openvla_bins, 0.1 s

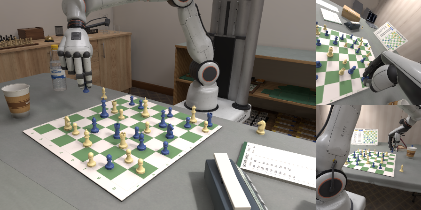R -267 -85 941, -2 92 38, 18 38 -91, 2, tips 21 53 176, 34 76 178, 8 78 178, -14 60 80, -31 59 73. Base. Camera 415, 2 -92 -38

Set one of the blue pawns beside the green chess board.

116 127 139 127 128 128 1 128 128 128 128 128 128 128 128 128 128 128 128 128 128 128 128 128 128
